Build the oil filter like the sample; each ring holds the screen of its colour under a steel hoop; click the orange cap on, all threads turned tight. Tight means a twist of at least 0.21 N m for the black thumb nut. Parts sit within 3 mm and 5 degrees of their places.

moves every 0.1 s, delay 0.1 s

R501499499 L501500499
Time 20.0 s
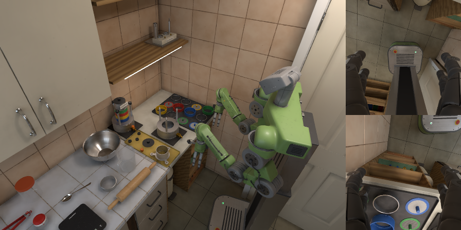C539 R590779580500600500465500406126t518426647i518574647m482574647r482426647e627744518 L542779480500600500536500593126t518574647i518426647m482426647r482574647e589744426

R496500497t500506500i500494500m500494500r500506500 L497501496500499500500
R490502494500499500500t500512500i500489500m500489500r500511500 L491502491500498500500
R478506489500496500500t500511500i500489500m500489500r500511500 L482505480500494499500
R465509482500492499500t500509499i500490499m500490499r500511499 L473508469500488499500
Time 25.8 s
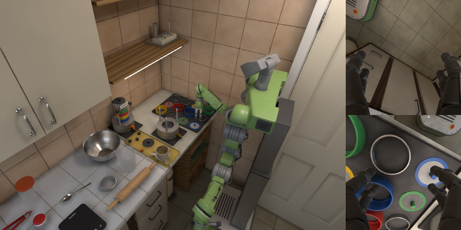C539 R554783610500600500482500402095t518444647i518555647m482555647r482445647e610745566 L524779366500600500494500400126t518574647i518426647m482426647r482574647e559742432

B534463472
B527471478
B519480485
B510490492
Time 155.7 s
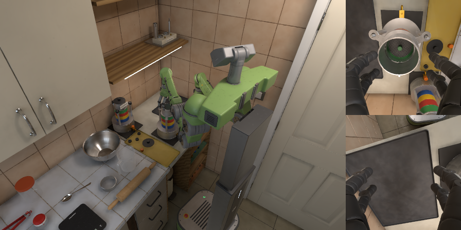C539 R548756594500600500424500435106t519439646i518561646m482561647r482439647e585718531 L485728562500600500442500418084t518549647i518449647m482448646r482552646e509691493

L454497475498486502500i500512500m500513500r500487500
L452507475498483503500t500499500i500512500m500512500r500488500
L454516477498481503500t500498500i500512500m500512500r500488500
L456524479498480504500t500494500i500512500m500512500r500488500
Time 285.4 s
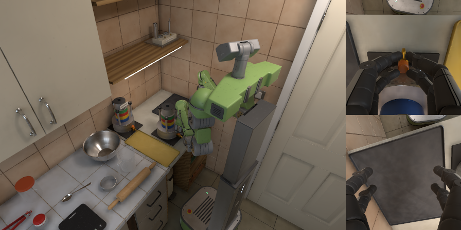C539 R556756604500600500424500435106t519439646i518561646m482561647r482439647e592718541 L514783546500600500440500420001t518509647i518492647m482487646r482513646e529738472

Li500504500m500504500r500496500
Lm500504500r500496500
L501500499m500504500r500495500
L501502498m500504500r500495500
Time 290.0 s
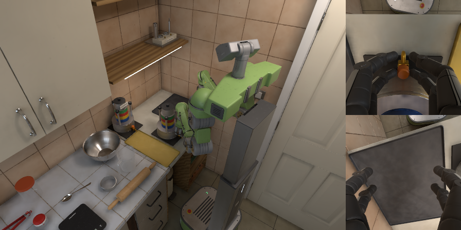C539 R556756604500600500424500435106t519439646i518561646m482561647r482439647e592718541 L514787546500600500440500420018t518517646i518483646m482481647r482519647e529740472

Lr500496498
Lr500496498
Lt500503500i500497500m500501498r500498498
L500498499t500507500i500493500m500496498r500503498
L500497499m500495498r500504498
Lm500495499r500504499
L501498499m500497501r500503501
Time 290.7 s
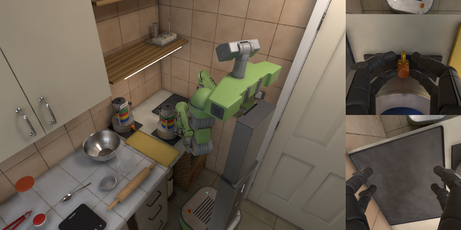C539 R556756604500600500424500435106t519439646i518561646m482561647r482439647e592718541 L514787546500600500441500420030t518523646i518477646m482478645r482521645e529739472

L501493499
L501487498r500501501
L505483495
L511479491
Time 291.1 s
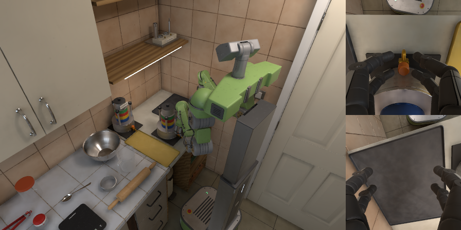C539 R556756604500600500424500435106t519439646i518561646m482561647r482439647e592718541 L514783545500600500441500420032t518524646i518476646m482476646r482524646e529738471

L520473484
L527469479
L527472479
L521478483
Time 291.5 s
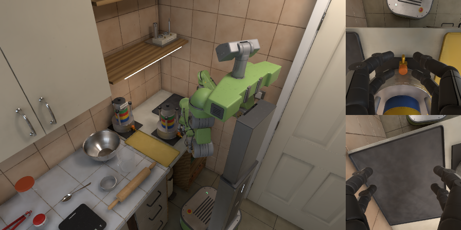C539 R556756604500600500424500435106t519439646i518561646m482561647r482439647e592718541 L523772539500600500441500420032t518524646i518476646m482476646r482524646e532733465

L513486489
L507492494
hold
hold
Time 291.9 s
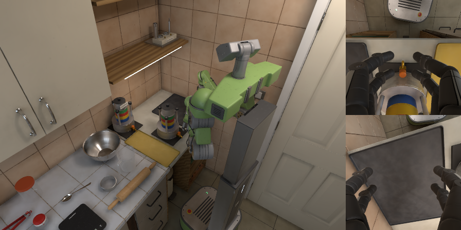C539 R556756604500600500424500435106t519439646i518561646m482561647r482439647e592718541 L528767535500600500441500420032t518524646i518476646m482476646r482524646e532731463

hold
hold
hold
hold
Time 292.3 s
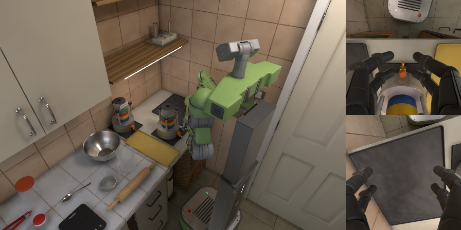C539 R556756604500600500424500435106t519439646i518561646m482561647r482439647e592718541 L528767535500600500441500420032t518524646i518476646m482476646r482524646e532730463

hold
R500499499
hold
hold
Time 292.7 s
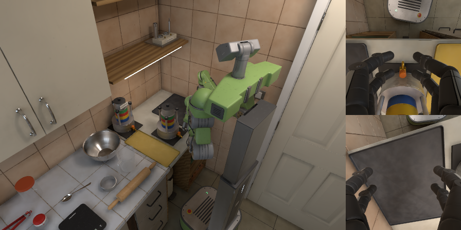C539 R556756604500600500424500435106t519439646i518561646m482561647r482439647e592718541 L528767535500600500441500420032t518524646i518476646m482476646r482524646e532730463

hold
hold
hold
hold
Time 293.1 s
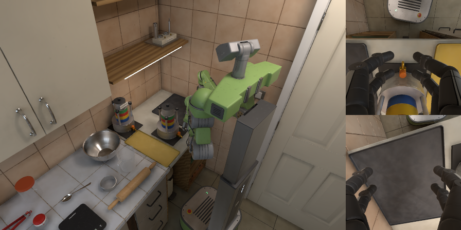C539 R556756604500600500424500435106t519439646i518561646m482561647r482439647e592718541 L528767535500600500441500420032t518524646i518476646m482476646r482524646e532730463

done
